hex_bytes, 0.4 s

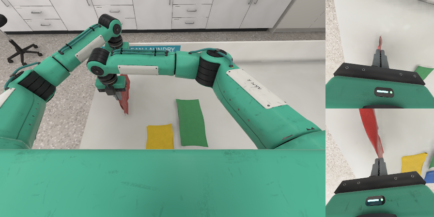R -208 531 362, 1 100 0, 100 -1 3, 2. L -221 531 583, -1 100 0, 100 1 4, 2. Base. Head 0 60. Camera 1493, 0 87 49, 100 0 0

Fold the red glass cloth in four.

7EB7207E68007F5824FE07E373E7EC7FB7E682EFE9800800800800800
